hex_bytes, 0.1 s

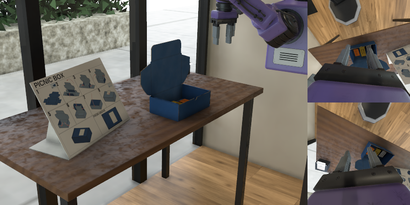R 364 325 1830, 0 100 0, -9 0 -100, 51. L 282 315 1575, 0 100 0, -91 0 -42, 51. Base. Camera 671, 0 35 94, 100 0 0

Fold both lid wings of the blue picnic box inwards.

7C37ED81A7FF7F27B97447C984B8148077F385674B800800800
